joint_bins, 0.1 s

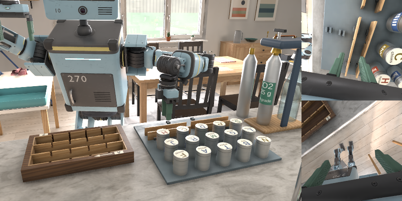R joints 155 42 -81 104 -47 115 -106, 345 -198 390, 0 0 -100, 0 -100 0, 110. L joints 96 81 -66 122 92 -98 -28, 385 397 92, 0 0 -100, 94 35 0, 36. Torso joints 435. Base. Camera 1319 356 505, -94 -2 -35, -3 100 1

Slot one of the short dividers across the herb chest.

128 128 128 128 128 128 128 255 125 129 126 128 125 132 127 83 128 128 128 128
